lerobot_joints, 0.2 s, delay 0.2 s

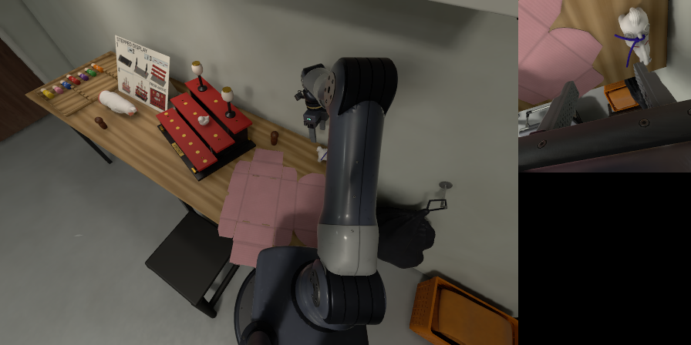R joints -5 55 59 -16 75 129, 607 -8 221, -12 -28 -95, 88 -48 3, 68. Torso joints 573. Base. Head 6 57. Camera 12 161 825, 54 6 -84, 10 -99 0
{"j1.pos": -5.2, "j2.pos": 55.1, "j3.pos": 59.3, "j4.pos": -15.8, "j5.pos": 74.8, "j6.pos": 129.4, "grip.pos": 62, "t1.pos": 572.6, "forward.pos": 0.0, "left.pos": 0.0, "turn_left.pos": 0.0, "pan.pos": 6.0, "tilt.pos": 57.0}

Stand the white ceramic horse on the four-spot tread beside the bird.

{"j1.pos": 7.1, "j2.pos": 59.8, "j3.pos": 55.5, "j4.pos": -3.3, "j5.pos": 66.6, "j6.pos": 108.1, "grip.pos": 62, "t1.pos": 572.6, "forward.pos": -0.2, "left.pos": 0.0, "turn_left.pos": 0.0, "pan.pos": 6.0, "tilt.pos": 57.0}
